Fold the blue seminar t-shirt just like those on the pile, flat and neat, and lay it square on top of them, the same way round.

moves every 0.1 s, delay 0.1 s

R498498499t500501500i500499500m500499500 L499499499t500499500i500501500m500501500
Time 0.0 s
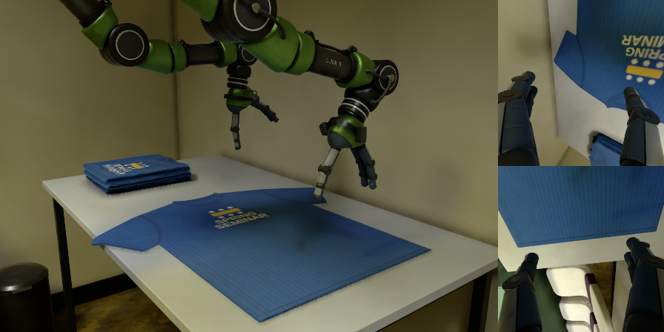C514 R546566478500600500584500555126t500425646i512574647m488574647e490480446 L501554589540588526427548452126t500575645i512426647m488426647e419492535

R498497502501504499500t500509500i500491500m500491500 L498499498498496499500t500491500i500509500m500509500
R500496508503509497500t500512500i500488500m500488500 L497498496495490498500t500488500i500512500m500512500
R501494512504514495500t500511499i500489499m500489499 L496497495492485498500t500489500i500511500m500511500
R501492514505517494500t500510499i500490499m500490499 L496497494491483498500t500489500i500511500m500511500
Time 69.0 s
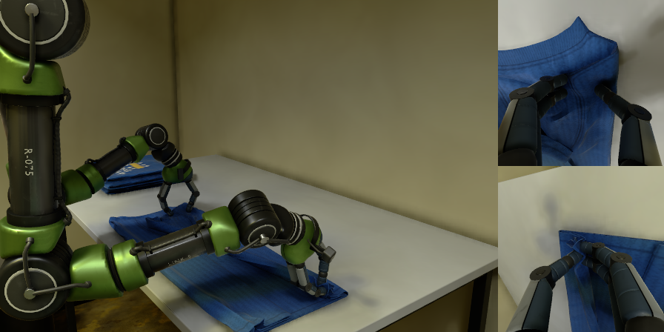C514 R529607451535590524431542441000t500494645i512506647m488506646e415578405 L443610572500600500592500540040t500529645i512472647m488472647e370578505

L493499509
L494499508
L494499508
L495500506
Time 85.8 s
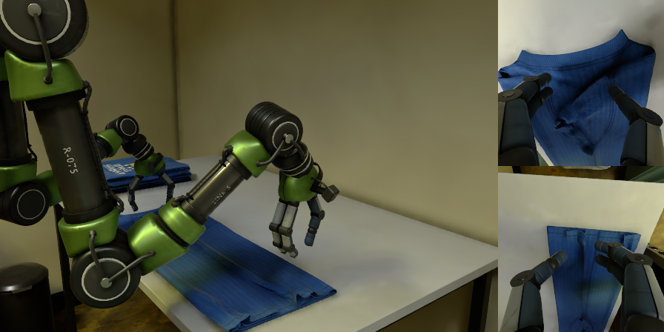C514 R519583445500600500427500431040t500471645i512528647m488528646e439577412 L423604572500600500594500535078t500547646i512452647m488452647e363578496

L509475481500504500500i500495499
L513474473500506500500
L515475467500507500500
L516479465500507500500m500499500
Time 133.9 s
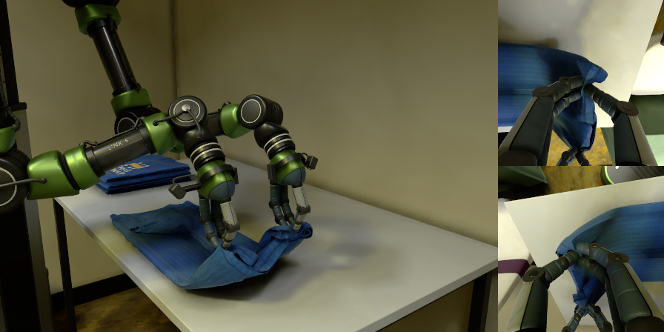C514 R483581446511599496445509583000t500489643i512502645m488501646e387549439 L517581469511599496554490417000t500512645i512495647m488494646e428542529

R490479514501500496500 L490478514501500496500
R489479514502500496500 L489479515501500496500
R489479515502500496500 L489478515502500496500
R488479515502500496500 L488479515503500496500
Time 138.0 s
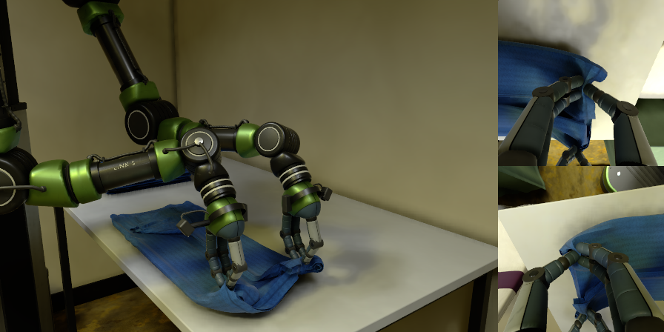C514 R486597436503600498445504584000t500489643i512502645m488501646e389549438 L522597460503600498555496417000t500512645i512495647m488494646e437537522

R506516493 L505515492501500501500
R506515494 L504515492501500501500
R506514495500500501500 L504514493501500501500
R506513496501500501500 L504513494
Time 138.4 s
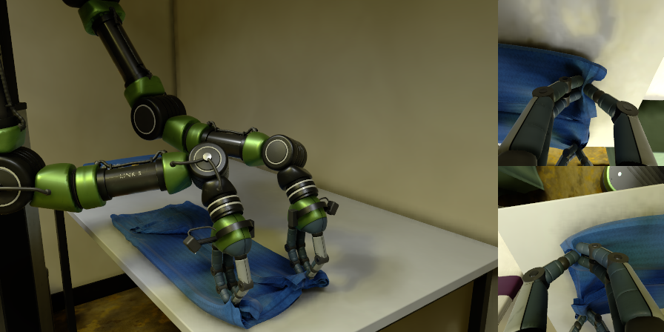C514 R488603433501600499445502584000t500489643i512502645m488501646e392549439 L524604457501600499555499416000t500512645i512495647m488494646e442533519

R507512496 L503512495
R506511497 L503510495500500500500
R503507499 L501507497
R501503500
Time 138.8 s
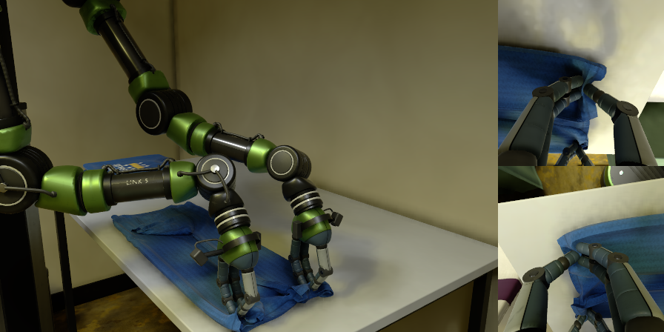C514 R491608432500600500445500584000t500489643i512502645m488501646e395549439 L526608455500600500555499416000t500512645i512495647m488494646e446530516

hold
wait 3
Rt500519490i500485491m500483490
R500499500t500506497i500501498m500499497
Rt500490502i500518501m500518500
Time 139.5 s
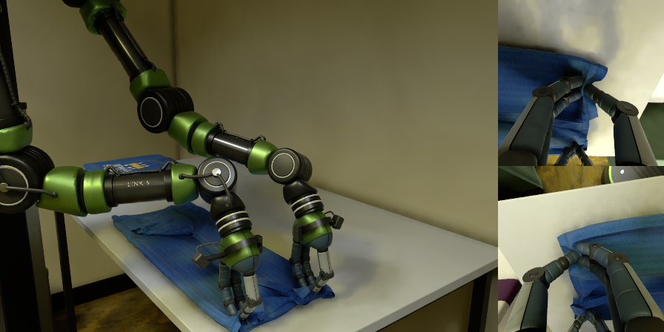C514 R491609432500600500445500584000t500489643i512502645m488501646e395549439 L526609455500600500555499416000t500512645i512495647m488494646e447529515

Rt500483503i500522502m500521501
Rt500481503i500523502m500524501
Rt500490502i500512501m500513501
Rt500497500
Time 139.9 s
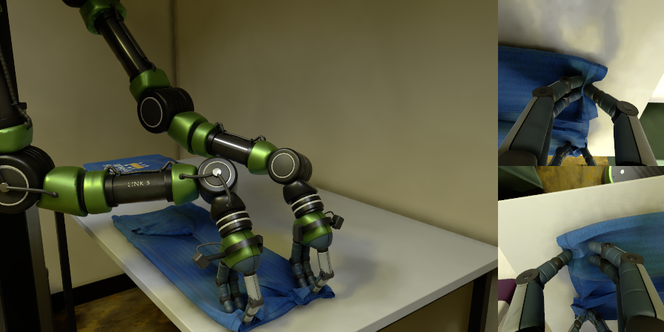C514 R491609431500600500445500584028t500476645i512521647m488521646e395549439 L526609455500600500555499416000t500512645i512495647m488494646e447529515

Rm500501500
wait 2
R500498500
R500498499
R501498499
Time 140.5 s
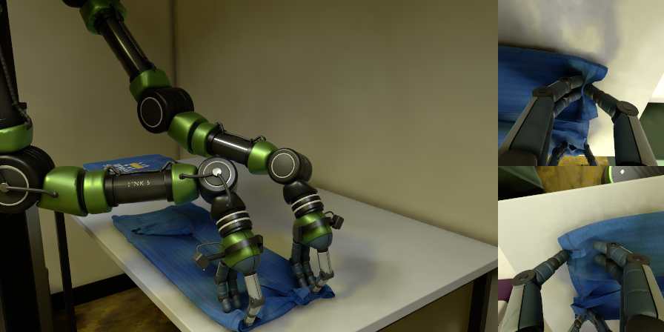C514 R491609431500600500445500584036t500473645i512526647m488526647e395549439 L526609455500600500555499416000t500512645i512495647m488494646e447529515

R501498498
R501497498
R501497497
R500497498
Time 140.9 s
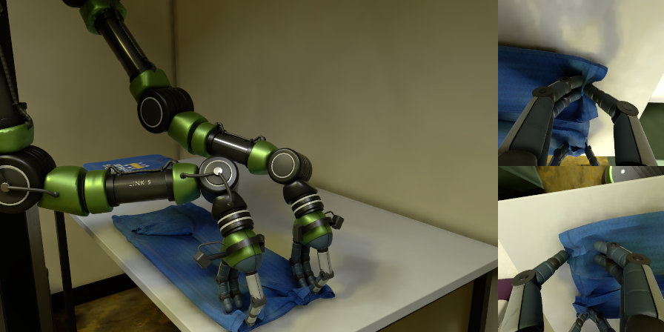C514 R492608431500600500445500584036t500473645i512526647m488526647e396549439 L526609455500600500555499416000t500512645i512495647m488494646e447529515

R500496498
R499494499
R497491499
R495488500
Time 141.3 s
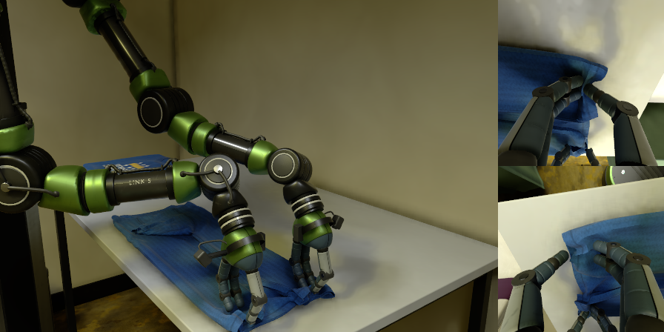C514 R492607430500600500445500584036t500473645i512526647m488526647e396549439 L526609455500600500555499416000t500512645i512495647m488494646e447529515

R494485499
R493482499
R492480499
R493483500
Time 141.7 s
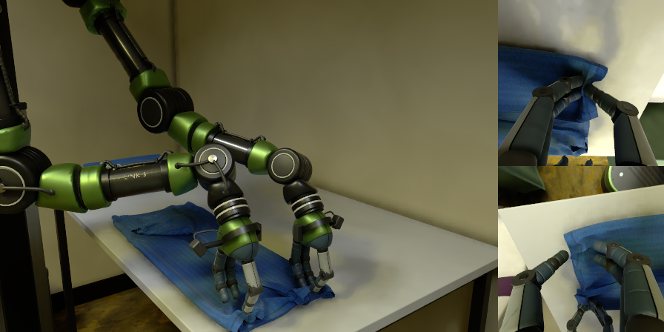C514 R490602429500600500445500584036t500473645i512526647m488526647e394549438 L526609455500600500555499416000t500512645i512495647m488494646e447529515

R495490500
hold
hold
hold
R499507500501500501500
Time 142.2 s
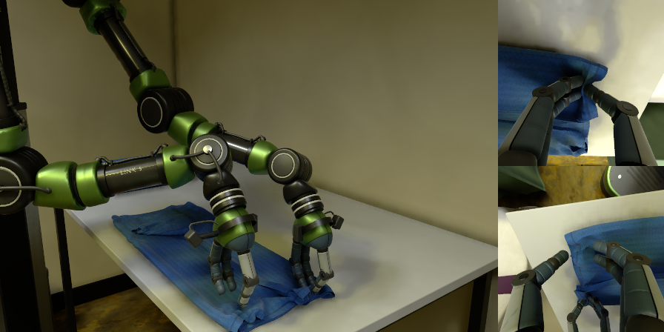C514 R489598429500600500445500584036t500473645i512526647m488526647e393549438 L526609455500600500555499416000t500512645i512495647m488494646e447529515

R498514500
R497519500502500501500
R497519501
R498517501501500501500
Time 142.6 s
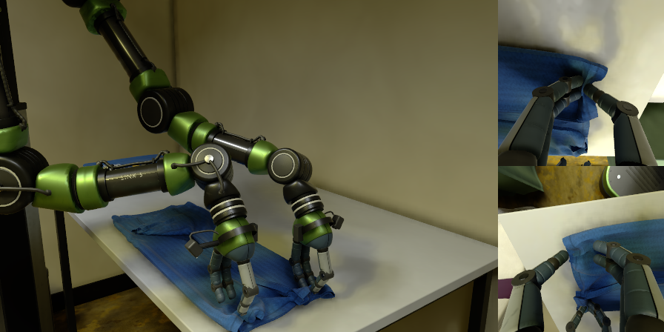C514 R488603429499600501445498584036t500473645i512526647m488526647e393549438 L526609455500600500555499416000t500512645i512495647m488494646e447529515

R498514501501500501500
R499512500
R498510500
R499508500501500500500
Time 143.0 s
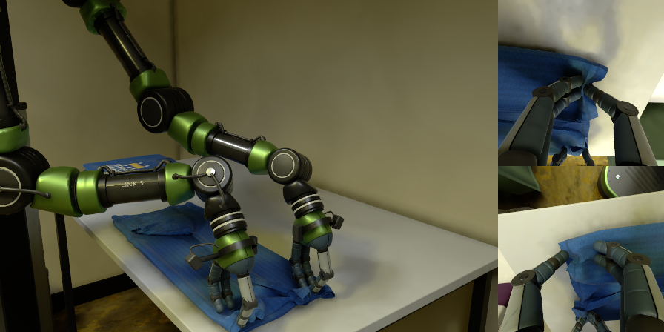C514 R488609429498600503445497584036t500473645i512526647m488526647e393549438 L526609455500600500555499416000t500512645i512495647m488494646e447529515

R498507500
hold
R499503501
hold
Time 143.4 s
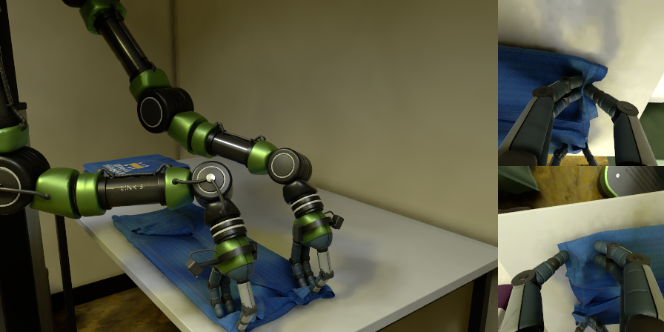C514 R488611429498600503445496584036t500473645i512526647m488526647e393549438 L526609455500600500555499416000t500512645i512495647m488494646e447529515

Rt500499501
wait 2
Rt500504501i500495500m500495500
hold
Rt500505500i500495500m500495500
Rt500506500i500494500m500495500
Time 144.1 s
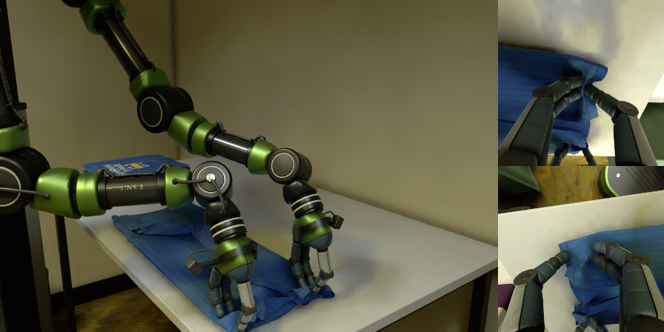C514 R488611429498600503445496584031t500475646i512524647m488523647e393549438 L526609455500600500555499416000t500512645i512495647m488494646e447529515

Rt500506500i500494500m500495500
Rt500505500i500494500m500495500
Rt500505500i500494500m500495500
Rt500506500i500493499m500495500
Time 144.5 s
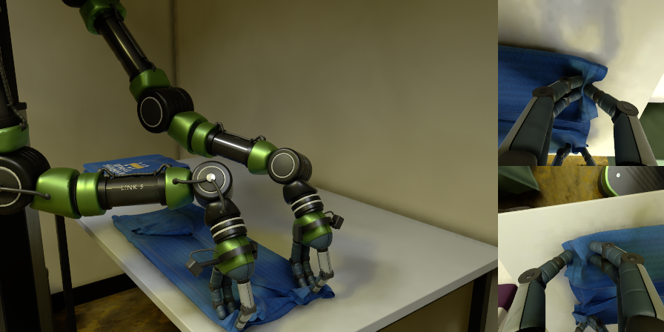C514 R488611429498600503445496584021t500481646i512519647m488518647e393549438 L526609455500600500555499416000t500512645i512495647m488494646e447529515

Rt500501500i500493499m500494500
Ri500493499m500494499
Ri500494499m500493499
Ri500494500
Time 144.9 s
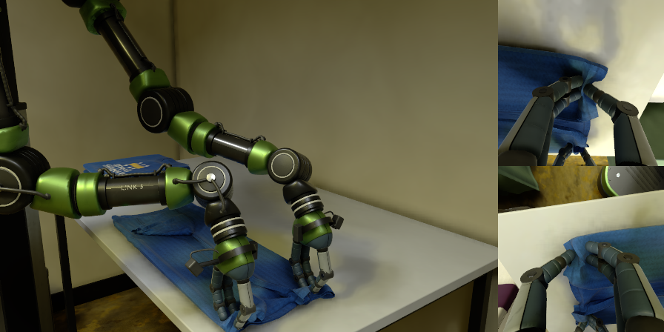C514 R488611429498600503445496584014t500483646i512514647m488514647e393549438 L526609455500600500555499416000t500512645i512495647m488494646e447529515

Ri500494500m500494500
Ri500493500m500494500
Ri500492499m500493499
Ri500497499m500492499
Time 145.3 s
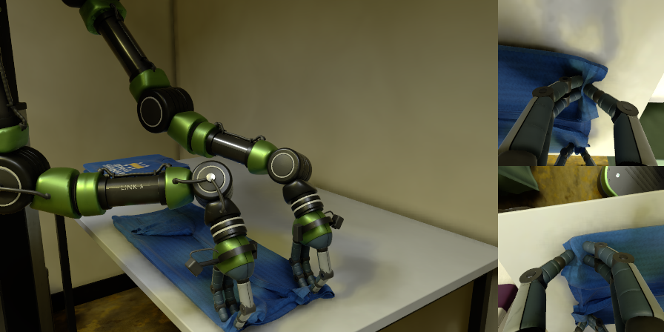C514 R488610429498600503445496584011t500482646i512510648m488509648e393549438 L526609455500600500555499416000t500512645i512495647m488494646e447529515

Rm500492499
Rm500493499
Rt500511496i500489496m500490495
Rt500521490i500481491m500483490
